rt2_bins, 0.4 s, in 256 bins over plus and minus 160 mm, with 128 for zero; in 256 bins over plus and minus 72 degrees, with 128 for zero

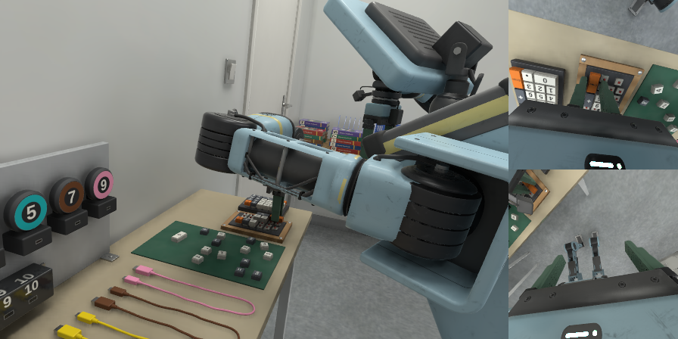R 331 -156 233, 0 0 -100, 0 -100 0, 110. L 497 6 35, 0 0 -100, -43 90 0, 24. Base. Camera -35 717 398, 64 -72 -27, -73 -68 10

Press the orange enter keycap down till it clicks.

0 128 128 128 128 128 128 0 128 128 134 128 128 128 200 128 128 128
